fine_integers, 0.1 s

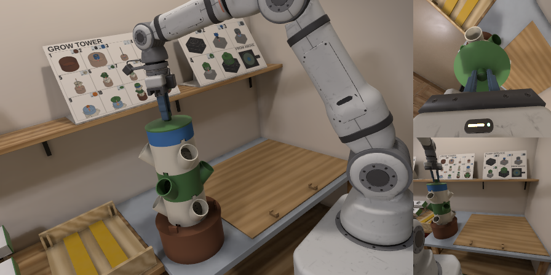R 586 153 476, 0 0 -100, 63 -78 0, 22. Camera -108 612 698, 71 -61 -36, -69 -71 -16
58550,15310,47632,29609,10499,57,2200

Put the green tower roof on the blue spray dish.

58563,15312,47518,29598,10501,106,4300
